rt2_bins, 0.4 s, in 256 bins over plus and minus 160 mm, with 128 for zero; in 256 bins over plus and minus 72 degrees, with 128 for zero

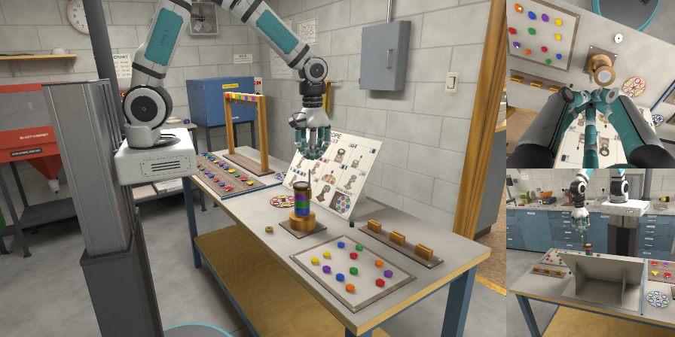R 524 -64 262, 0 0 -100, 40 92 0, 11, tips 0 -12 146, 12 -4 146, 8 12 146, -8 11 146, -12 -4 146. Base. Camera 121 -896 535, 23 92 -32, 96 -26 -6

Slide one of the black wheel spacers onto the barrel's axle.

0 124 125 123 128 128 128 255 128 128 128 128 128 128 128 128 128 128 128 128 128 128 128 128 128 128
